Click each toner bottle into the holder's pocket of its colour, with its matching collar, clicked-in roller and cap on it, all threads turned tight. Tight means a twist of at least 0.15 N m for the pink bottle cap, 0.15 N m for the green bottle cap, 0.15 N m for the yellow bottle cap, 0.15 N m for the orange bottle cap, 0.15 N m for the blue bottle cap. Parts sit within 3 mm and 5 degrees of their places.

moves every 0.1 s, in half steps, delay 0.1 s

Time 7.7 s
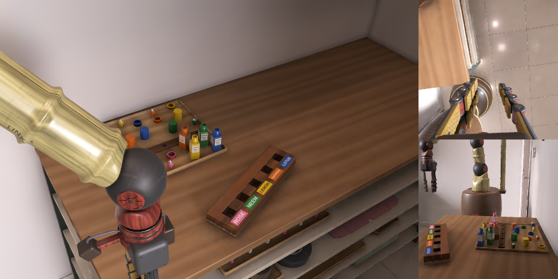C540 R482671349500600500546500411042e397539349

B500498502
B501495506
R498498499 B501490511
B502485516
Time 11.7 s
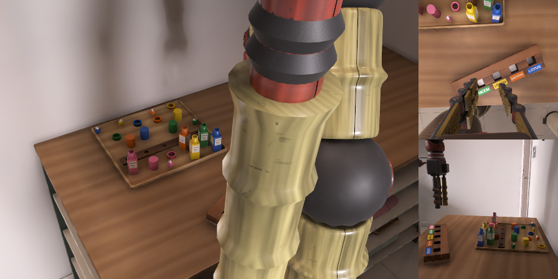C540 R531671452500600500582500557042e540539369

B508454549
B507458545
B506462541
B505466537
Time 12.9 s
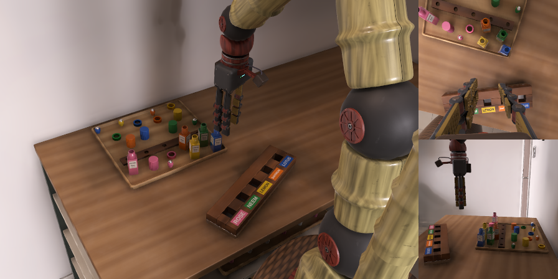C540 R519671471500600500563500578042e552539394

hold
hold
R499500502500504500500
R477510515500522500500
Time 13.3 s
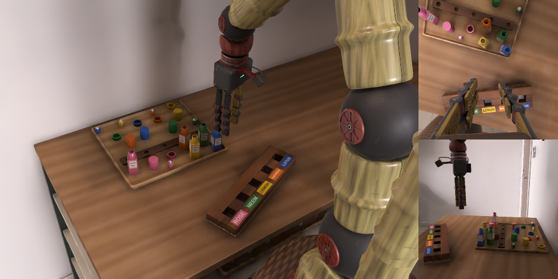C540 R519671471500600500563500578042e552539394

R451524530500542500500
R428538544500550500500
R421544551500552500500
R431542544502552501500
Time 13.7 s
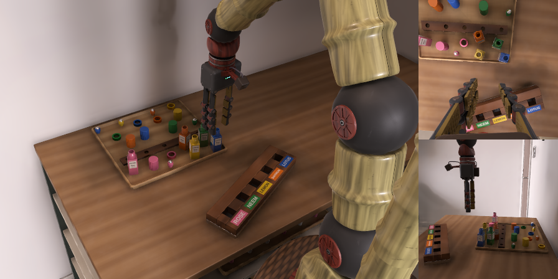C540 R510677477500600500580500559042e546544402

R446538533502550501500
R469530518502538501500
R485524508502524501500
hold
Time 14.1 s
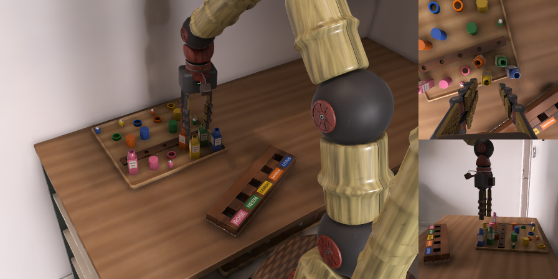C540 R498686485501600499596499528042e538552412

R498500499
R500496497502500501500
hold
hold
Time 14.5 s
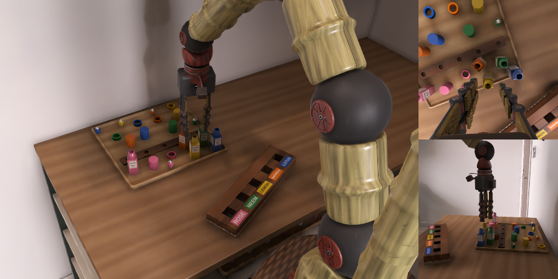C540 R497688486500600500597500524042e537553413

R501502496500496500500
R501510493500492500500
R501532493
R501552496
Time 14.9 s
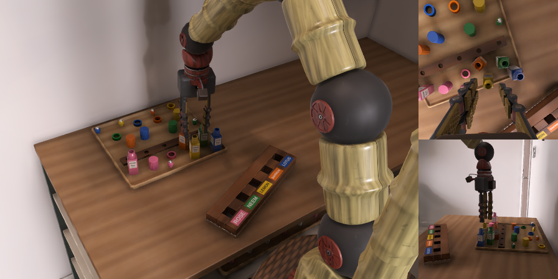C540 R497689485500600500596500527042e537553414

R501564498
R501558498
R503536497
R501512496
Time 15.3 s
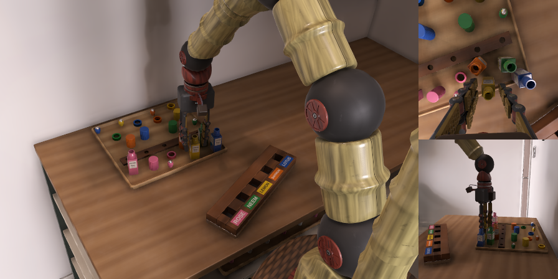C540 R497702485500600500596500527042e534559419

R500500497
hold
hold
R501496498500500500477
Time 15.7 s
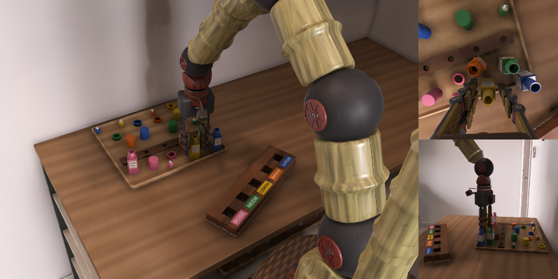C540 R497704485500600500596500527042e533560420

hold
hold
R500496497
hold
hold
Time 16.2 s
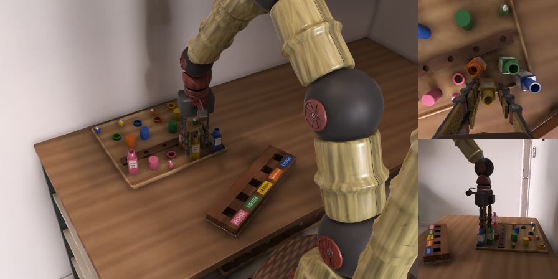C540 R497704485500600500596500527031e533560420

hold
hold
R501496498502500501492
hold
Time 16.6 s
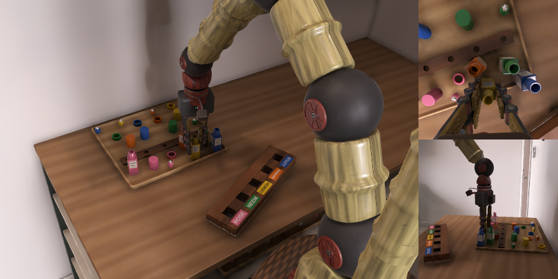C540 R497704485500600500596500527025e533560420

hold
hold
hold
hold
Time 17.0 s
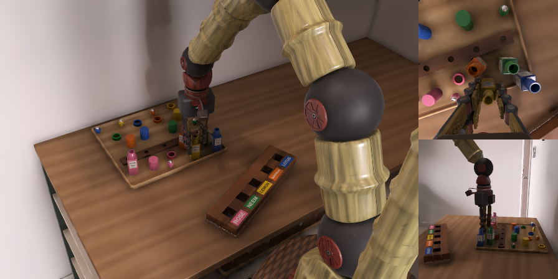C540 R497704485500600500596500527025e533560420

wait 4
R500494497
hold
hold
R501496498
R501492498
R501464498
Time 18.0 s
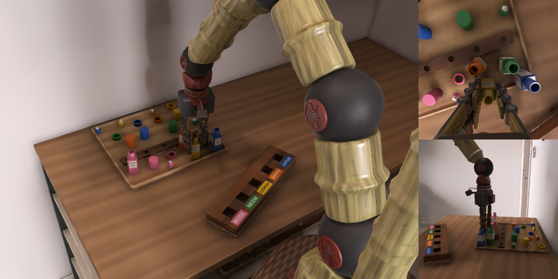C540 R497704485500600500596500527025e533560420

R500430497
R500404497
R504400493498498499500
R517418486498486499500
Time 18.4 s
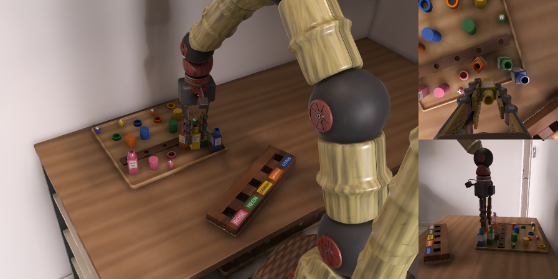C540 R497689485499600501596500527025e538552412

R537446471498474499500
R564478452500468500500
R584500435500466500500
R596514424500466500500
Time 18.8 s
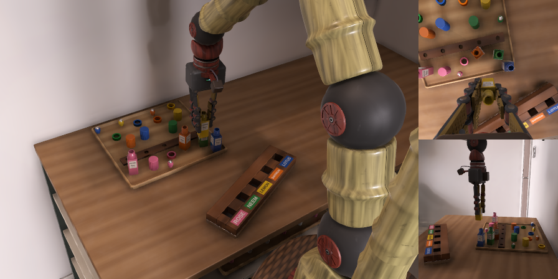C540 R505680480500600500591500542025e544546405

R596516424500466497500
R595518425500464497500
R591520430500464497500
R577522440500466497500
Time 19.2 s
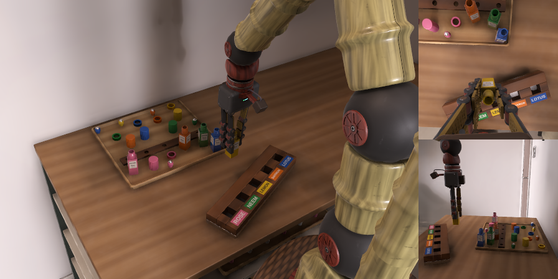C540 R528685462499600501574500567025e555540392

R561522452500468497500
R539524470498474499500
R519522484498484499500
R508514494500492497500
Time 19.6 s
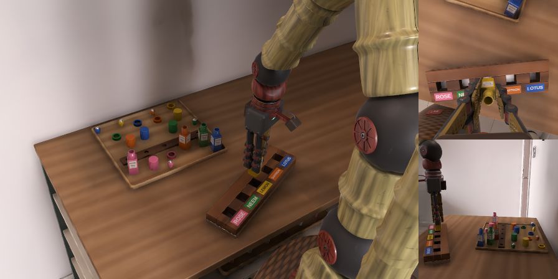C540 R539690453499600500558500581025e558540391

hold
hold
hold
R500498497
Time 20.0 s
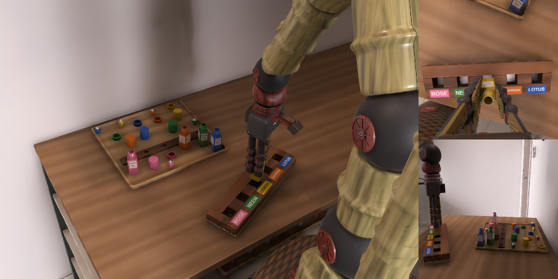C540 R539692453500600500557500583025e558540391

R498504496
R497508495
R498508496
R500506497
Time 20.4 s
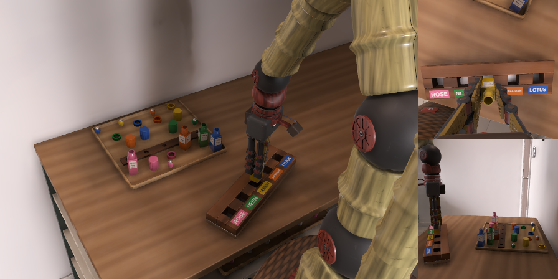C540 R539693453500600500557500582025e557540392

R501508498
R503508497
R501508498
R500508497
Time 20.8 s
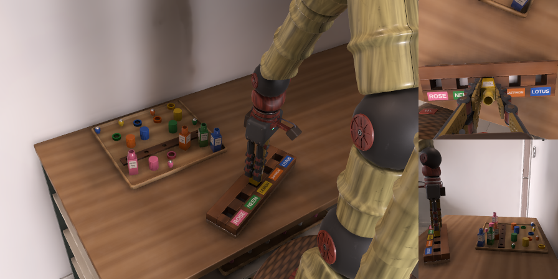C540 R539695452500600500557500582025e557541394

R500508497
R501508498
R501508498
R501508498
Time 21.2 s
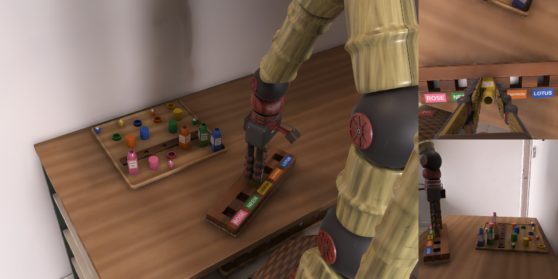C540 R539698452500600500557500582025e556543396

R500506497
R500508497
R500508497
R501508498
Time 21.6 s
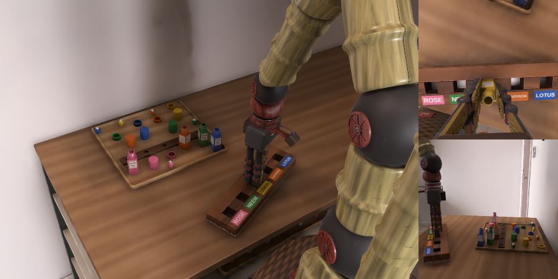C540 R539700452500600500557500582025e556544397

R503508497
R501508496
R501508496
R501514496
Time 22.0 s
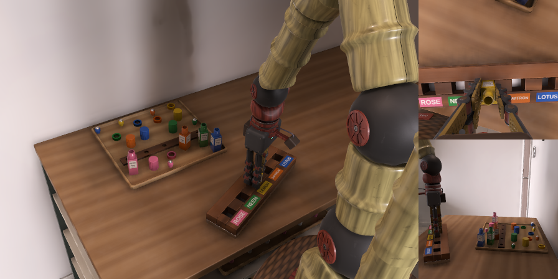C540 R539702452500600500557499582025e555544399

R502518494
R502520494
R501498498
hold
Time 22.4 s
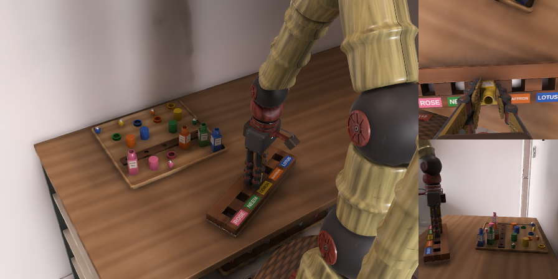C540 R539702453500600500557500582025e555545400

hold
hold
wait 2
R501494496
R501490496
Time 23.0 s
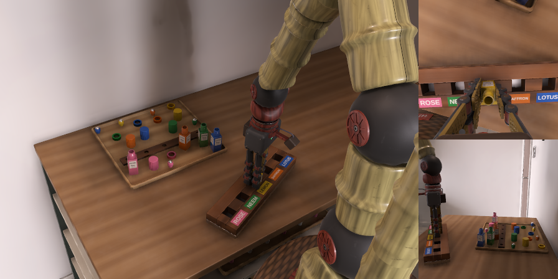C540 R539702453500600500557500582025e555545399

hold
hold
R501494496
R501496496500500500513
hold
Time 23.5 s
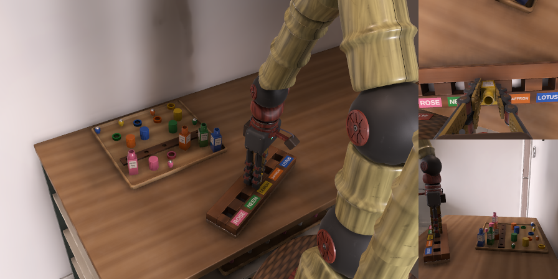C540 R539702453500600500557500582025e555544399

hold
hold
hold
hold
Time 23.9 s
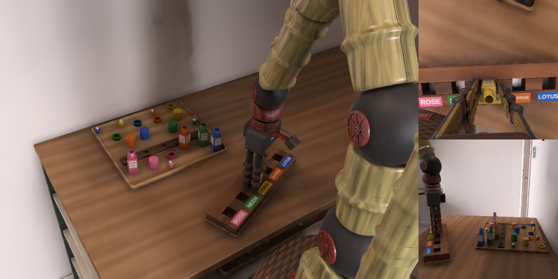C540 R539702452500600500557500582038e555544399

hold
hold
R501464498
R500430500
R493416505
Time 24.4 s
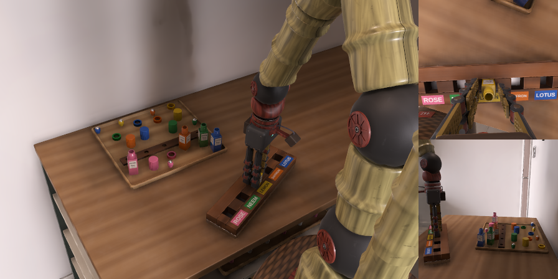C540 R539695453500600500557499582038e557541393

R481426513499498502504
R455452538499496502500
R429480563500496500500
R411498577498496499500
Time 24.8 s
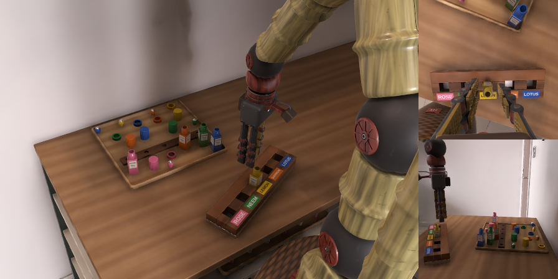C540 R532685458500600500555500583038e557539389

R405498582500496500500
R406498580502496501500
R406496577500496503500
R404496579500496503500
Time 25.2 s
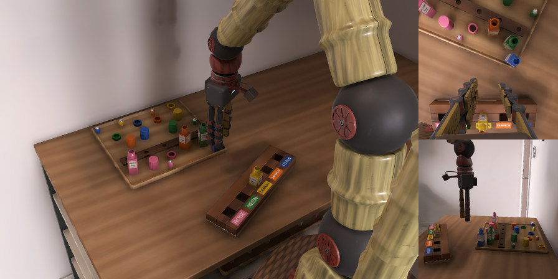C540 R509685478501600499552500585042e544548406

R409500577503496503500
R419502568503496503500
R436506554502496501500
R460512535
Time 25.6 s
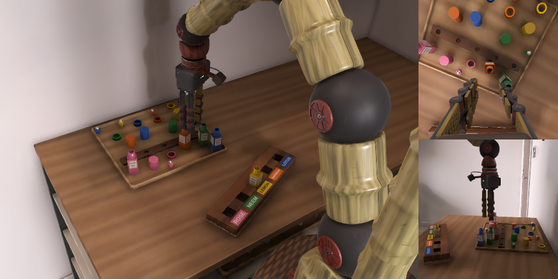C540 R493686492501600499550500587042e536555415

R481520516503498503500
R495512503
R498502499
R500496497
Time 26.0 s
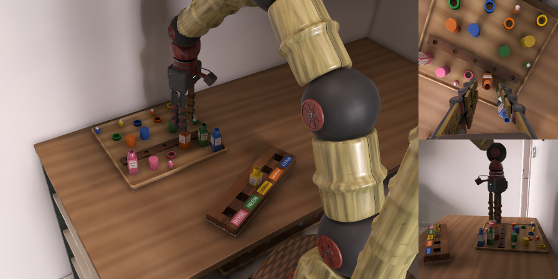C540 R489689496500600500549500587042e532560420

hold
hold
R502500494500504500500
R504506493500506500500
R502526494500506500500
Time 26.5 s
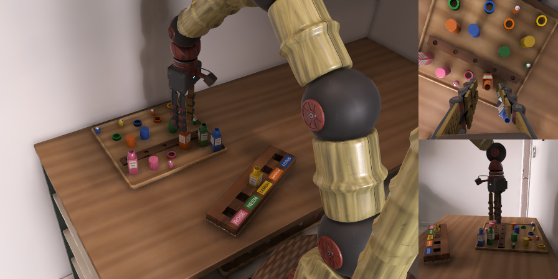C540 R489690495500600500551500586042e532560420

R500546497
R500558497
R500554497
R501534496
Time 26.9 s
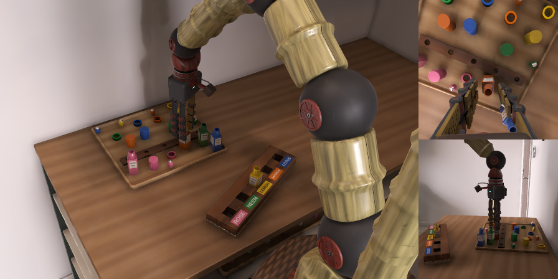C540 R489699495500600500552500585042e530564423

R501512496
hold
hold
R501496498500500500477
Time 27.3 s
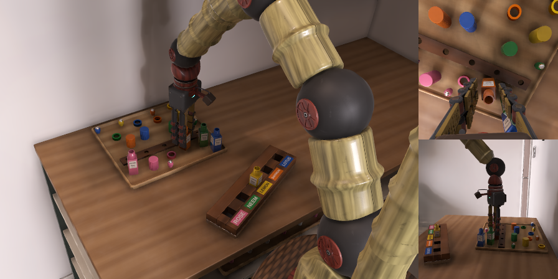C540 R489704495500600500552500585042e529566425

hold
hold
hold
R500496497
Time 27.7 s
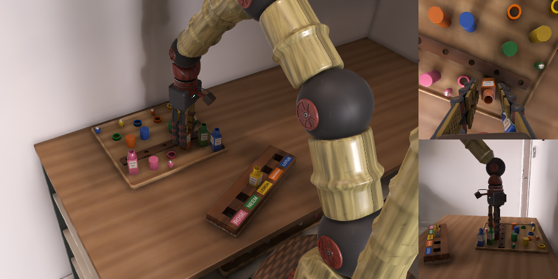C540 R489704495500600500552500585037e529566425

hold
hold
hold
R500496497500500500492
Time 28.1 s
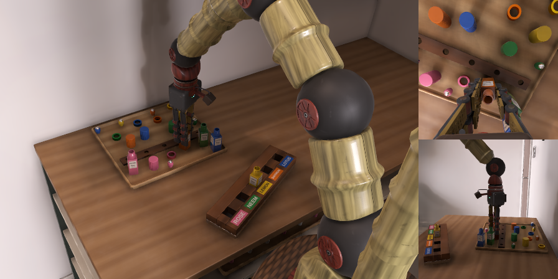C540 R489704495500600500552500585025e529566425

hold
hold
hold
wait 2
R501462498
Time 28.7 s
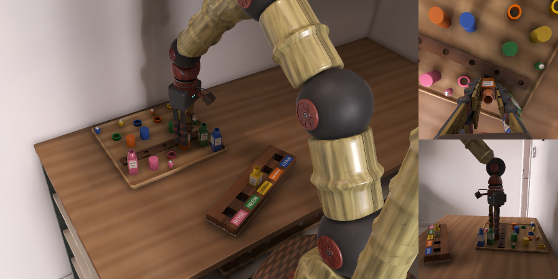C540 R489704495500600500552500585025e529566425

R501426498
R501398498
R505398494
R524418487
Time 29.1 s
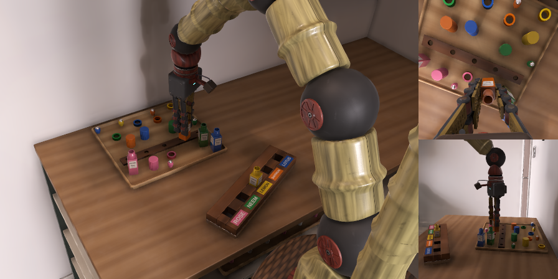C540 R489692495500600500552500585025e532560420

R548446475
R578472461500502500500
R601486452500504500500
R613492444
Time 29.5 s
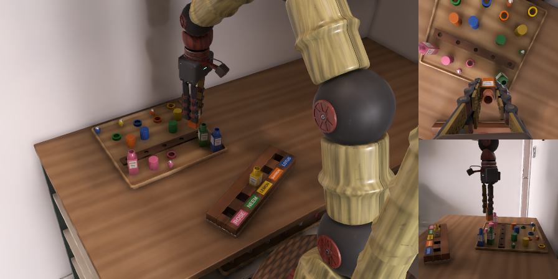C540 R499679490499600500553500585025e540551412

R614492442498502499500
R612492442
R610494444500502497500
R607494444500504497500
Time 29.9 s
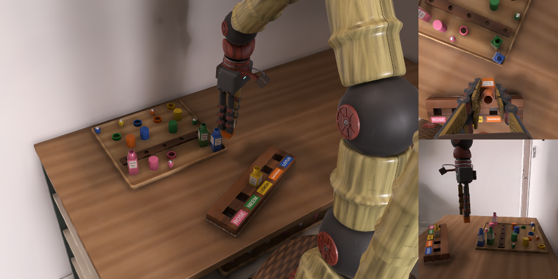C540 R526678477498600500554501584025e555542398

R602498447
R582514459
R557532472500502497500
R529554485
